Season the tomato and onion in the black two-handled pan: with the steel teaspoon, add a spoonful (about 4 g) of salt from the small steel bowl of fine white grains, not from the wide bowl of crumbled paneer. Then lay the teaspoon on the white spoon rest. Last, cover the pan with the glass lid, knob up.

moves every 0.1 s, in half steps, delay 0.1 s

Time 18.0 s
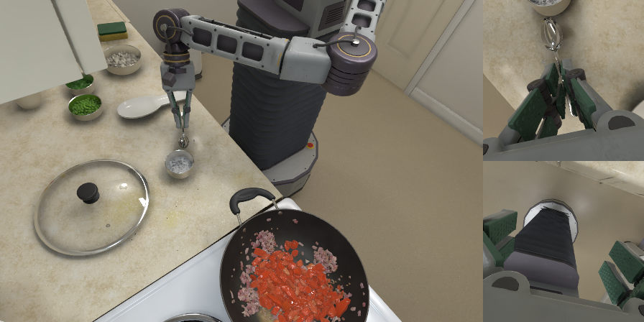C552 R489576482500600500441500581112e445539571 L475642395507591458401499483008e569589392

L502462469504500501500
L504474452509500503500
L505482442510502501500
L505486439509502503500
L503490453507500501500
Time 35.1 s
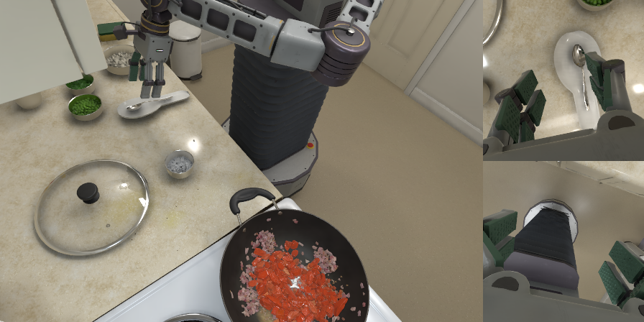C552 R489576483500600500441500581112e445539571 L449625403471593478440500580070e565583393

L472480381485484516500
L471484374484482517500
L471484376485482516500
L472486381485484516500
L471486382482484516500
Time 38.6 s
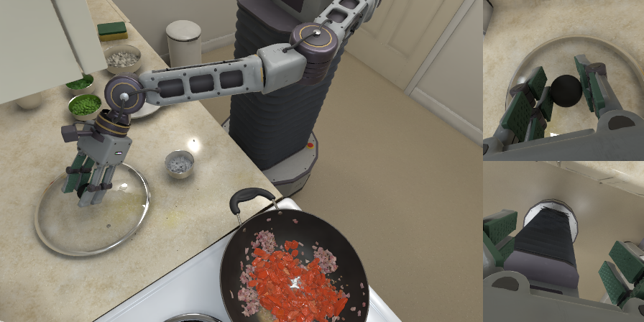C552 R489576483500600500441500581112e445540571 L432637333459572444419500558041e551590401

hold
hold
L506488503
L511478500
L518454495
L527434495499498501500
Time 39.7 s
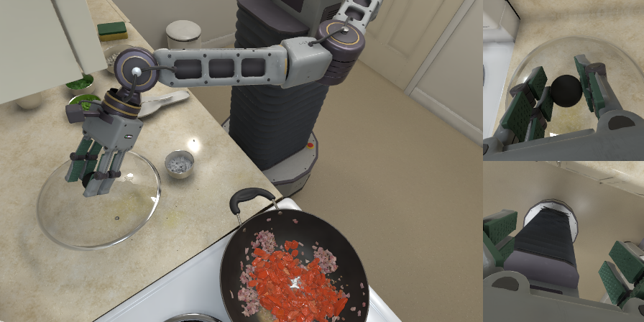C552 R489576482500600500441500581112e445540571 L444617328461572443418500557040e566582393

L592446469500494500500
L601452466500494500500
L602454464500494500500
L602464464500494500500
L602476464500494500500
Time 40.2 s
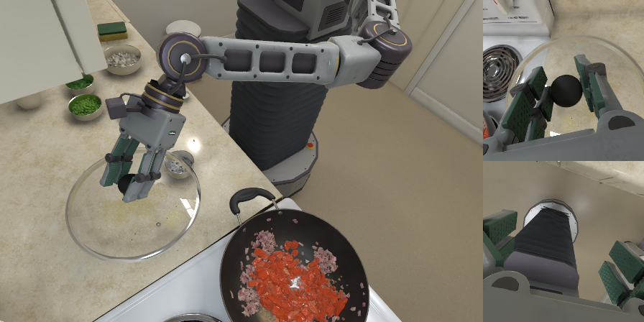C552 R489576482500600500441500581112e445540571 L466607319463572441415500553040e583579388

L605486461500494500500
L606492460499494499500
L605494461499494499500e568498504
L606494463500492500500e567496505
L608492464500492500500
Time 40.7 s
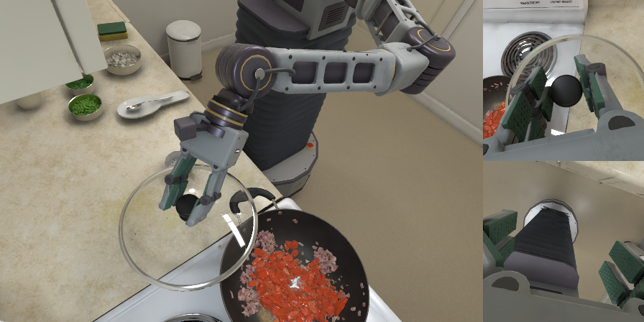C552 R489576482500600500441500581112e445540571 L493605308466572439413500549040e604580386

L611494461500492500500
L606494463499494501500
L606494463500494500500
L601496466500494500500
L590502469500494500500
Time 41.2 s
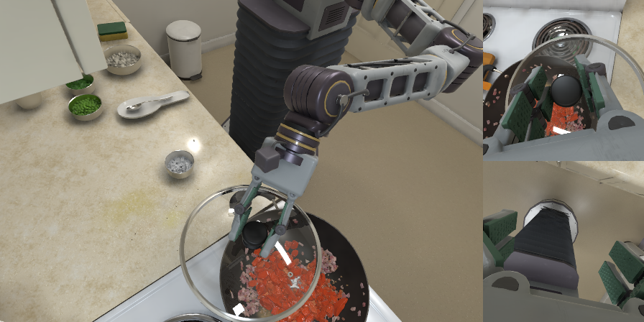C552 R489576482500600500441500581112e445540571 L524605296470572438410499543040e625580390

L567512478499494499500
L548522484
L523528496
L510532501
L502524504
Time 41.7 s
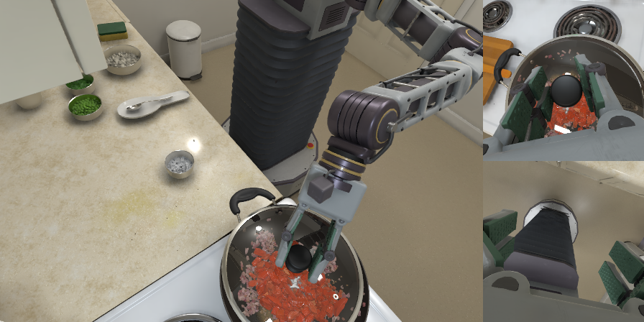C552 R489576482500600500441500581112e445540571 L537611290472572436408500540040e631581392

L502510504
L502500504
hold
hold
L500492506
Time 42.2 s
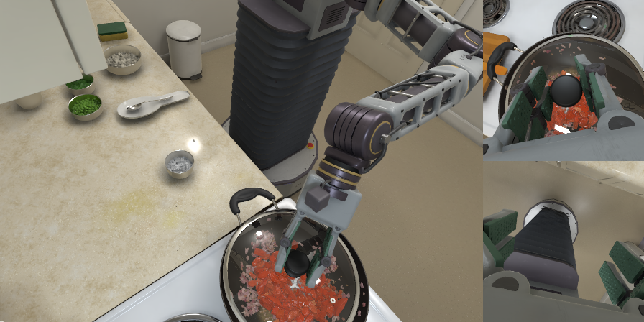C552 R489576482500600500441500581112e445540571 L537616290472572436408500540040e631581393

hold
L507492504
L514492502
L517498502
L513504504
L507510504
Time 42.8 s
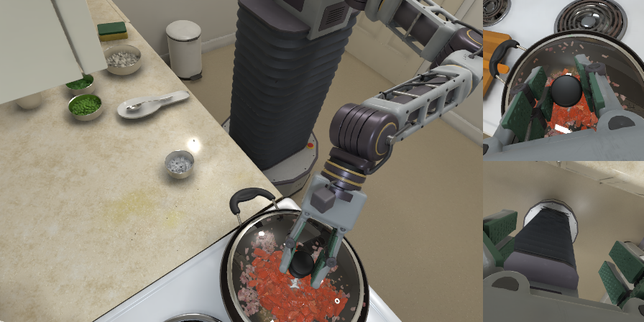C552 R489576482500600500441500581112e445540571 L539616290472572436408500540040e633581393

L503510503
L502510504
L502508507
L503506508
L503502508
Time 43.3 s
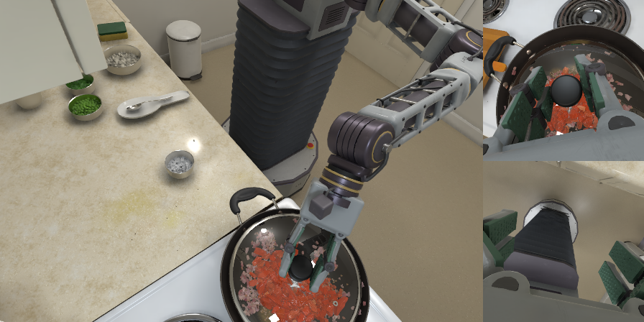C552 R489576482500600500441500581112e445540571 L539620290472572436408500540040e633582393

hold
L503496506
hold
hold
hold
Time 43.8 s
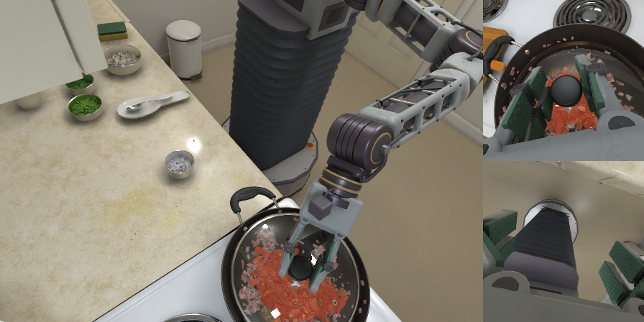C552 R489576482500600500441500581112e445540571 L540621290472572436409500540040e633582393

hold
hold
hold
L503492506499500501500
L502488504497500503500
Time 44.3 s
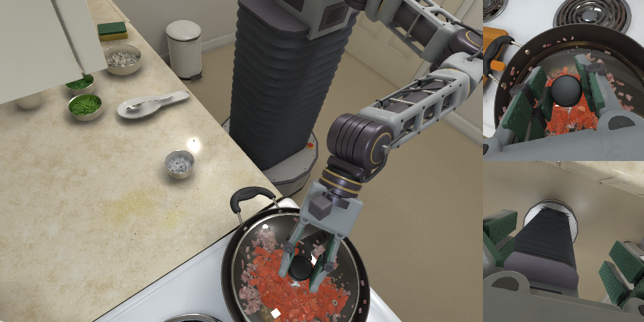C552 R489576482500600500441500581112e445540571 L540621290472572436409500540040e633582394

L502480504493500504500
L500476506490500505500
L500478506492500503500
L499482504496500502500
hold
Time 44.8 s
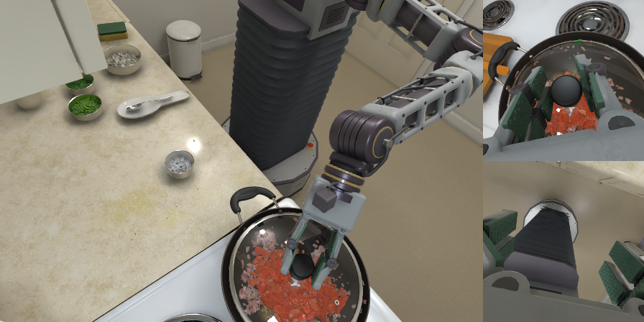C552 R489576482500600500441500581112e445540571 L540618290470567432408500540040e636582395

L500490503499500501500
hold
hold
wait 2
L500492506
L500490506
